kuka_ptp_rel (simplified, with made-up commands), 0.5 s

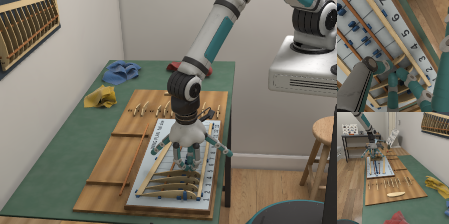R joints -64 47 88 -3 50 -36, 320 523 71, 0 -8 -100, -21 97 -8, 12, tips 0 -14 146, 110 -36 131, 8 11 147, -8 11 147, -109 -36 133. Torso joints 717. Base. Camera -86 1622 840, 34 -82 -46, -93 -36 -5

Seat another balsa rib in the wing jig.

PTP_REL {A1 0.46, A2 -1.39, A3 0.82, A4 0.15, A5 0.67, A6 0.91}
GRIP(12.0)
SET_little({little_x -2.3, little_y -0.6, little_z -3.1})
